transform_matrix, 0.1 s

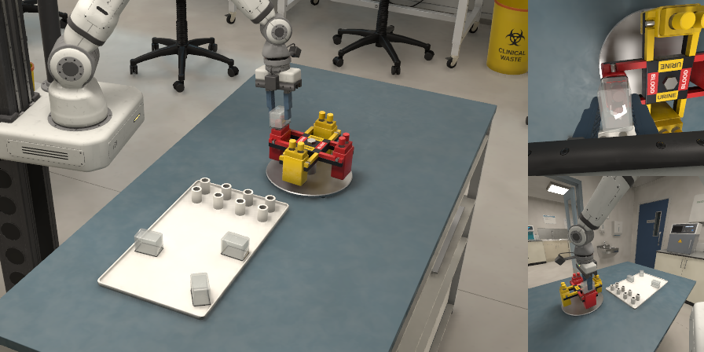R 571 113 156, 11 -12 -99, 96 -25 14, 35. Base. Camera 920 -1674 1093, -18 83 -53, 97 23 3
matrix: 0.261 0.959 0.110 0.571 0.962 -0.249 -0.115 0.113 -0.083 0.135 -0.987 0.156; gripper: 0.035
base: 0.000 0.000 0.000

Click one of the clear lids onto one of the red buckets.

matrix: 0.261 0.960 0.103 0.573 0.962 -0.250 -0.110 0.109 -0.080 0.127 -0.989 0.154; gripper: 0.000
